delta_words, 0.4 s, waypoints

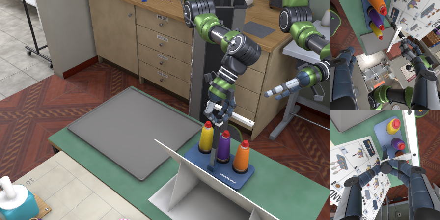R 172 697 812, 1 100 0, 83 -1 55, 16, tips 0 -16 144, 12 17 146, -12 17 146. L 356 647 873, -78 62 8, -49 -53 -70, 126, tips 0 75 145, 12 -74 147, -12 -74 147. Base. Camera 1787, 0 63 77, 100 0 0

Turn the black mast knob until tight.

R up 1 away 1 cw 48 tipleft 1 close 14t500527485i500477490m500476490 L right 0 B500500500
